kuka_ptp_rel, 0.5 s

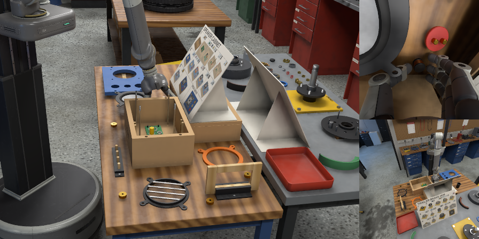R joints -22 59 -2 107 1 -6 -30, 599 193 832, 31 9 -95, 55 79 26, 35, tips 0 -30 175, 30 29 178, 0 29 178, -30 29 178. Torso joints 916. Base. Camera 1524 -1221 1694, -45 76 -47, 85 53 5

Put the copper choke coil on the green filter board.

GRIP(25.9)
SET_thumb({thumb_x 0.0, thumb_y 6.4, thumb_z -0.7})
SET_index({index_x 0.0, index_y -5.1, index_z -0.3})
SET_middle({middle_x 0.0, middle_y -5.4, middle_z -0.1})
SET_ring({ring_x 0.0, ring_y -5.5, ring_z -0.3})
